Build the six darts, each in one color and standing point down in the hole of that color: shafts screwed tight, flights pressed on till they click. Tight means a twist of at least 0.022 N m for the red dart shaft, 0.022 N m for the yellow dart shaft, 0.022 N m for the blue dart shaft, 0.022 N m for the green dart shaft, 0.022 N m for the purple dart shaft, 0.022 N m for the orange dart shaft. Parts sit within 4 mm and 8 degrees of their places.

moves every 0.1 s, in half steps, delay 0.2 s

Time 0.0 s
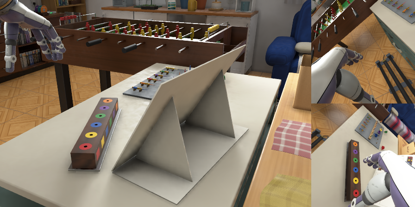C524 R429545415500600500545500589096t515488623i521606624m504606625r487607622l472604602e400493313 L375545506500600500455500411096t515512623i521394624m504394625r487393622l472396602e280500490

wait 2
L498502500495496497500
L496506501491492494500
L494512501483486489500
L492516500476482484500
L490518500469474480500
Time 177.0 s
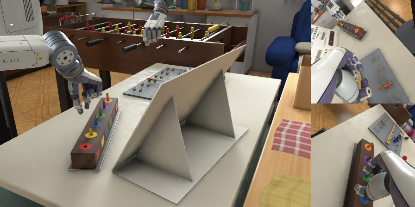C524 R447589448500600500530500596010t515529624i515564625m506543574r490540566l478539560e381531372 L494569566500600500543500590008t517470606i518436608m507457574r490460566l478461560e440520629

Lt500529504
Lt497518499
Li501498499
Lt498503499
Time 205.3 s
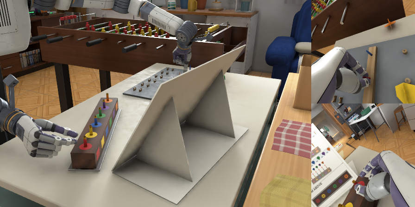C524 R448592409594528518519500402008t515530624i516563625m506543574r490540566l478539560e317596425 L533602583500600500505500400000t515464625i517448626m507456570r490460562l479460556e463523586

L500470500
L500478500
Li501503498m500499498r500499498l500499498
hold
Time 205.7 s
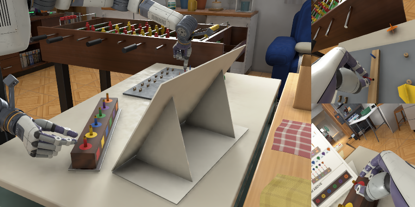C524 R448592408594528518519500402008t515530624i516563625m506543574r490540566l478539560e317596425 L533596583500600500505500400000t514464625i517448626m507456566r490460559l479460554e462522588

hold
L499490496t502490497i500503498r500498499
L496476491500502500500
L492456479500506500500
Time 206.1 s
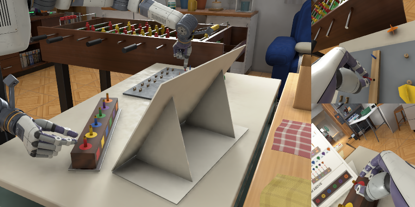C524 R448592408594528518519500402008t515530624i516563625m506543574r490540566l478539560e317596425 L533595583500600500505500400000t514464625i517448626m507455565r490459558l478459552e462521588

L484444464500508500500
L475442446500512500500
L467452429500516502500
L460468414500518502500
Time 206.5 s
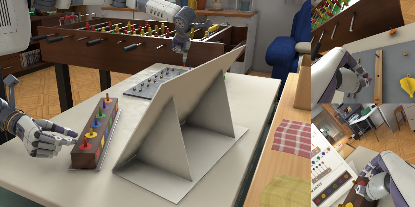C524 R448592409594528518519500402008t515530624i516563625m506543574r490540566l478539560e317596425 L531586578500600500501500400000t515464625i517448626m507455565r490457557l478459552e460519590

L458482405498520500500
L456490397498522500500
L454492395500522500500
L452492396500522502500
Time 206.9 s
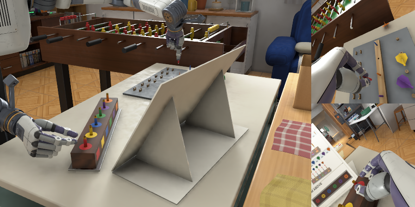C524 R448592408594528518519500402008t515530624i516563625m506543574r490540566l478539560e317596425 L523580560500600500487500401000t515464625i517448626m507455565r490457557l478459552e460518591

L452494396500524502500
L454496395498524502500e530520459
L454500395498522500500e533512454
L454500397498522500500e538500445
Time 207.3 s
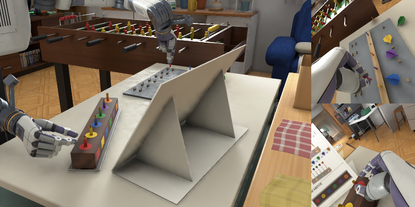C524 R448592409594528518519500402008t515530624i516563625m506543574r490540566l478539560e317596425 L513578538500600501471501404000t515464625i517448626m507455565r490457557l478459552e464521585

L453500400500522502500e540490439
R500500500 L455498399500522502500e541484432
L454500397500522500500t503490497i500502499e541482422
L454500395500522500500e538486419
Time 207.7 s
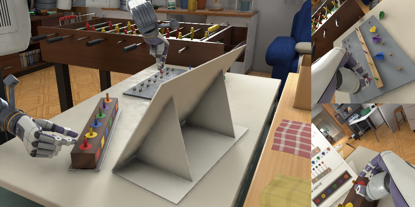C524 R448592409594528518519500402008t515530624i516563625m506543574r490540566l478539560e317596425 L503578517500600500456500410000t515464625i517448626m507455565r490457557l478459552e472522575

L452500398498522502500e533488413
L453500400498522502500e528490408
L452500398498524500500e524480401
Re500500498 L454500397500522500500e519468396
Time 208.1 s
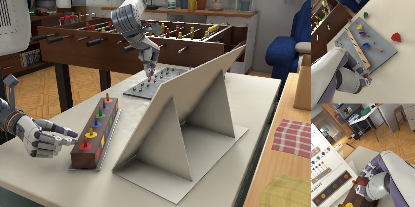C524 R448592409594528518519500402008t515530624i516563625m506543574r490540566l478539560e317596425 L494578495500600500442500418000t515464625i516448626m507455565r490457557l478459552e480519558

Re500498500 L454500395500524500500e513452387
L454500395500522500500e502444383
Re498500502 L453500400498522500500e493438385
L455498399498522502500e483450387
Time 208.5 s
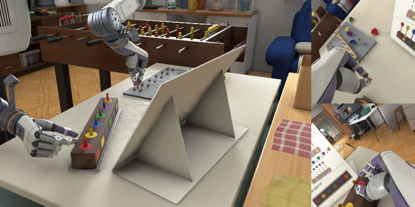C524 R448592409594528518519500402008t515530624i516563625m506543574r490540566l478539560e317596425 L484578474500600500429501429000t515464625i516448626m507455565r490457557l478459552e484513536

L455498399498522502500e481476398
L453502400500522500500e475498401
L452502398500524500500
L452502396500524500500
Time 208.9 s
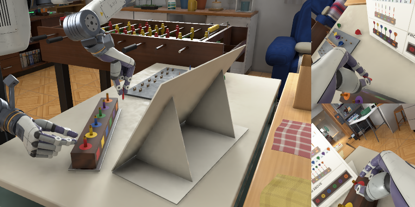C524 R448592408594528518519500402008t515530624i516563625m506543574r490540566l478539560e317596426 L475578452500600500419500441000t515464625i516448626m507455565r490457557l478459552e481503512

L454502395498522500500
L452506398498522500500e459508419
L455508401498522500500e453506420
L459512410498520500500
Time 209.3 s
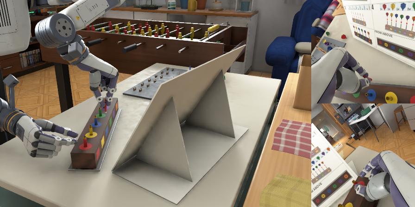C524 R448592408594528518519500402008t515530624i516563625m506543574r490540566l478539560e317596426 L465579431500600500411500455000t515464625i516448626m507455565r490457557l478459552e475505493

L466516425500518500500
L475516448498512500500
L485514468498508500500
L495508485
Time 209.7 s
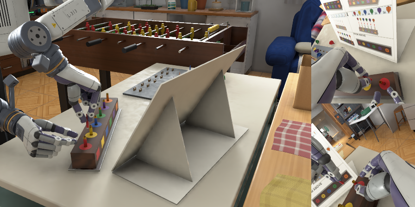C524 R448592408594528518519500402008t515530624i516563625m506543574r490540566l478539560e317596426 L457581413499600501405500467000t515464625i516448626m507455565r490457557l478459552e465508478

hold
hold
hold
R504502501502500498500t500501500i500499500 L500502502500500498500
R511504502 L502504502
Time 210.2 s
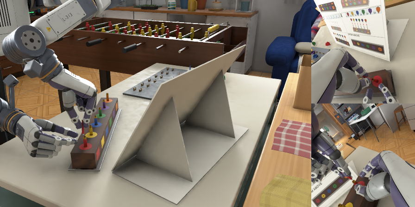C524 R448592409594528518519500402008t515530624i516563625m506543574r490540566l478539560e317596425 L456583410499600500405499469000t516463625i516448626m507455565r490457557l478459552e463509475

R517506503 L502506502
R519506504 L502508502
R519506504 L500508500
R519504504 L500508498
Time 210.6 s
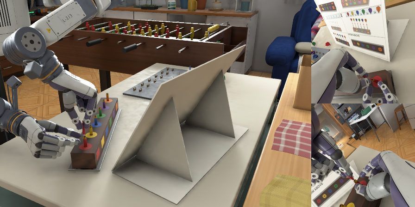C524 R450593409594527519519500402007t515531624i516562625m506543574r490540566l478539560e319597427 L456584411500600500405500469000t516463625i516448626m507455565r490457557l478459552e463510475

R515504501
R511504502 L498502498
L498502500
R502500500
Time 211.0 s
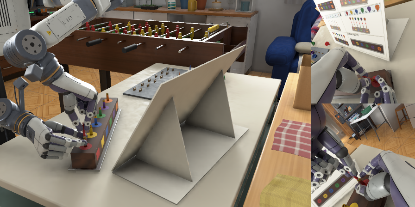C524 R454594410594527519519500402007t515531624i516562625m506543574r490540566l478539560e323597428 L456585411500600500405500469000t516463625i516448626m507455565r490457557l478459552e463511475

hold
Lt501490497i501503498
Rt500504500i500495500
hold
Rt500504500i501495500
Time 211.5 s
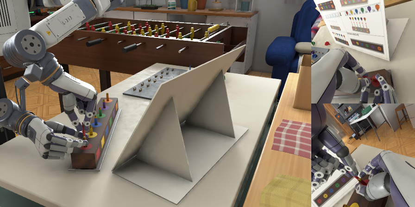C524 R454594410594527519519500402007t515531624i516562625m506543574r490540566l478539560e323597428 L456585411500600500405500469000t515463625i516448626m507455565r490457557l478459552e462511475

Rt500504500i501495500
Rt500504500i501495500
Rt499499500i500495500
Rt500502499i500497499
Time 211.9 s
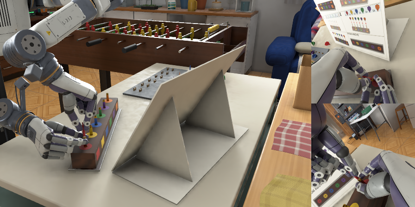C524 R454594410594527519519500402000t515535624i516557626m506543574r490540566l478539560e323597428 L456585411500600500405500469000t515463625i517448626m507455565r490457557l478459552e462511475

Rt501507498i501493497m500500498r500500498l500500498
Rt501509498m500500497r500500497l501500497
Ri501493498m500500497
Rt500508498i501493498m500500497r500500497l501501497
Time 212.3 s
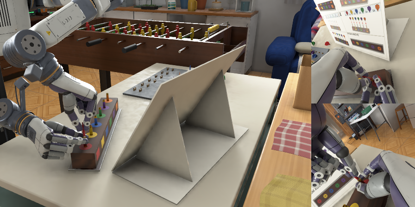C524 R454594410594527519519500402000t515535624i516555626m506543574r490540566l478539560e323597428 L456585411500600500405500469000t515463625i517448626m507455565r490457557l478459552e462511475

Rm500500497r500500497
Ri501492497m500500497l500500498
Rm500500497r500500497l500500498
hold
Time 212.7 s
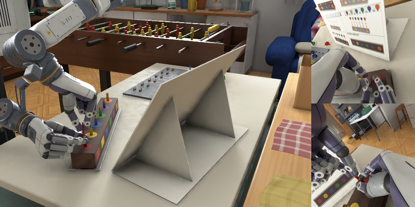C524 R454594410594527519519500402000t515537624i516555626m506543570r490540563l479539556e323597428 L456585411500600500405500469000t515463625i517448626m507455565r490457557l478459552e462511475

Rm500500497r500501498l500501498
L500502500500506500500
L502502500500544500500e516482519
Rm500501499r500501499l500501499e499498496 L502502500500588500500
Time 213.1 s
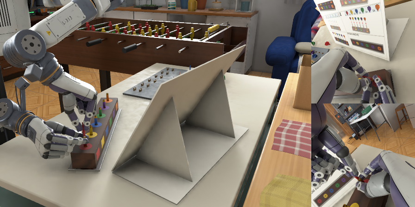C524 R454594410594527519519500402000t515537625i516555626m506544567r490540559l479540554e323597428 L456585411500600500405500469000t515463625i517448626m507455565r490457557l478459552e462511475

L502502500500612500500
L502502500500618500500e549468578
L502502500500618500500
L500502500500618500500e542478585
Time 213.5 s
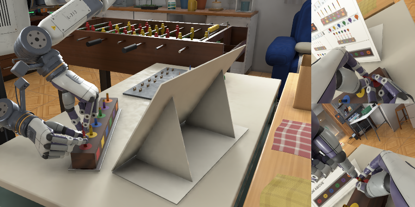C524 R454594410594527519519500402000t515537625i516555626m506544565r490542558l478541552e323597428 L456585410500600500402500520000t515463625i517448626m507455565r490457557l478459552e469506483

L500502500500612500500
L500504502500606500500e520478555
L500502500500588502500
L500502500498564502500e496464509
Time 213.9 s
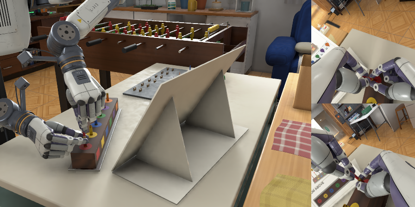C524 R454594410594527519519500402000t515537625i516555626m506545565r490542558l478541552e323597428 L456585410501600501447500585000t515463625i517448626m507455565r490457557l478459552e476501498

L502504500498548502500
L502502500500546500500
L502502500500544500500e505510505
L502502498500546500500e521556522
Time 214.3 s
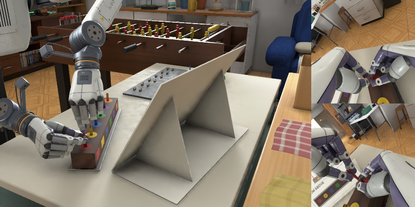C524 R454594410594527519519500402000t515536625i516554626m506545565r490542558l478541552e323597428 L456585410500600500496500600000t515463625i517448626m507455565r490457557l478459552e476494502

L502502500500550500500e530598537
L502502502500554500500e523608532
Re499504496 L502502502500556502500e510602516
L500502498502564502500e497600496
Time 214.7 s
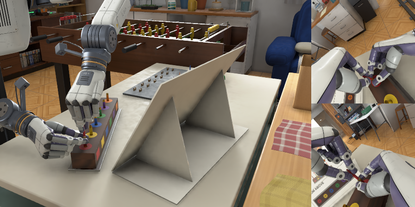C524 R454594410594527519519500402000t515536625i516554626m506545565r490542558l478541552e323597428 L456585410501600500529500596000t515463625i517448626m507455565r490457557l478459552e479503505

L500502498502582500500e483596469
L500504500500598500500
L500502502500608500500
L500502500502614500500
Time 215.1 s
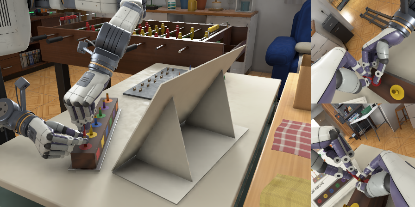C524 R454594410594527519519500402000t515536625i516555626m506545565r490542558l478541552e323597427 L456585410501600500570499572000t515463625i517448626m507455565r490457557l478459552e479523505

L498502500502618500500e434492381
L498502500502610500500
L500500500502566500500
hold
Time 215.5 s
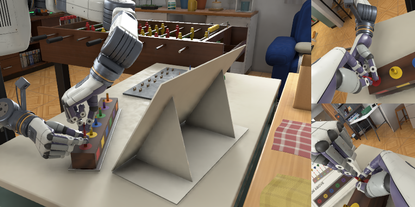C524 R455594410594527518519500402000t515536625i516555626m506545565r490542558l478541552e323597428 L455585410500600499600500500000t515463625i517447626m507455565r490457557l478459552e469528485

L504502501502504498500
hold
L500500498502500498500
hold
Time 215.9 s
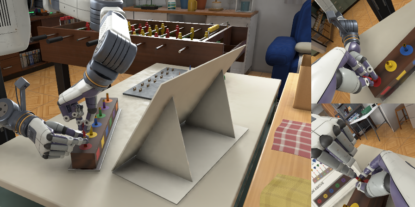C524 R454594410594527519519500402000t515536625i516555626m506545565r490542558l478541552e323597428 L455585410499600499596500471000t515463625i517447626m507455565r490457557l478459552e463526477

L502502500
Lt501493498i500503499
Lt500498500i500501500
Lt500501500i500499501
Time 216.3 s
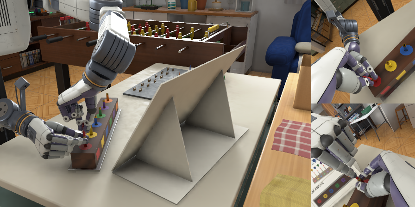C524 R454594410594527519519500402000t515536625i516555626m506545565r490542558l478541552e323597427 L455585410500600500596500471000t515463625i517447626m507455565r490457557l478459552e463526477

Lt500504500i500497501
Lt500506499i499494500
Lt500507499i498490499m500501504r500502503l500500502
Lt500501500i498490498m500500506r500503504l501503503
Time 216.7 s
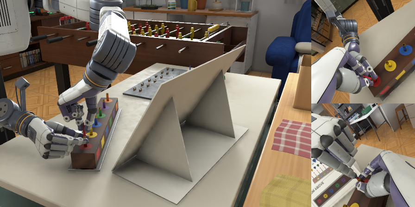C524 R454594410594527519519500402000t515536625i516555626m506545565r490542558l478541552e323597427 L455585410500600500596500471000t515464625i517445626m507455565r490457557l478459552e463526477

Li499494497m500500506r500502507l501501505
Li500499499m500500502l500500503
Li500503501m500500502l500500503
Li500503501m500500502r500500502
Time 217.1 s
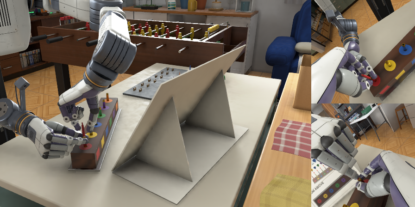C524 R454594410594527519519500402000t515537625i516555626m506545565r490542558l478541552e323597427 L456585410501600500596499471008t515468625i515436625m507456570r491460561l479461555e463526477

Lr500500502l500500502
L500500500500490500500m499500502l500500502e508496511
L500500500500450500500e537498550
L502500500500408500500m500501501
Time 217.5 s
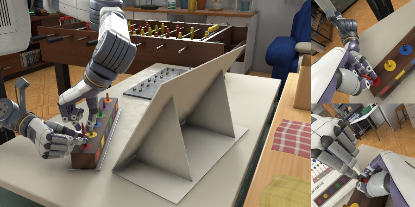C524 R454594410594527519519500402000t515537625i516555626m506545565r490542558l478541552e323597427 L455585410501600500596499471005t515467625i515439626m507456572r490460565l479461558e463526477

L504500501498386500500m500501501e570500610
L502500502498384500500
L500498502498392500500
L498498500496400501500e534464577
